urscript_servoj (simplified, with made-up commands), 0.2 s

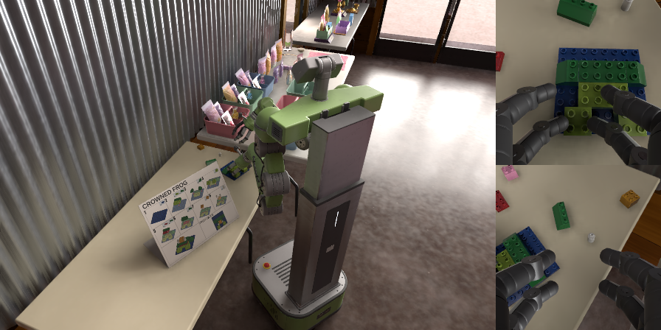R joints -12 0 68 45 68 -109 74, 591 49 135, 22 61 -76, 94 -35 -1, 44, tips 18 -30 147, 18 30 147, -18 30 147, -18 -30 147. L joints -21 -43 48 111 126 102 -88, 439 159 51, 58 17 -79, 29 -96 0, 43, tips 18 30 146, 18 -30 147, -18 -18 145, -18 17 145. Torso joints 593. Base. Camera -924 959 1279, 67 -43 -60, -54 -84 1
right: servoj([-0.2032, 0.0031, 1.1846, 0.7862, 1.1926, -1.8966, 1.2883])
right: rq_move(166)
right: set_thumb([0.018, -0.030, 0.147])
right: set_index([0.018, 0.030, 0.147])
right: set_middle([-0.018, 0.030, 0.147])
right: set_ring([-0.018, -0.030, 0.147])
left: servoj([-0.3735, -0.7486, 0.8346, 1.9332, 2.1993, 1.7870, -1.5359])
left: rq_move(167)
left: set_thumb([0.018, 0.030, 0.146])
left: set_index([0.018, -0.030, 0.147])
left: set_middle([-0.018, -0.018, 0.145])
left: set_ring([-0.018, 0.017, 0.145])
set_torso([0.593])
set_base([0.000, 0.000, 0.0000])

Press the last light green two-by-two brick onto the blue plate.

right: set_middle([-0.018, 0.029, 0.146])
right: set_ring([-0.018, -0.030, 0.146])
left: servoj([-0.3708, -0.7487, 0.8342, 1.9332, 2.2028, 1.7862, -1.5378])
left: set_index([0.018, -0.030, 0.146])
left: set_middle([-0.018, -0.003, 0.139])
left: set_ring([-0.018, 0.003, 0.139])
set_base([0.000, 0.000, -0.0003])
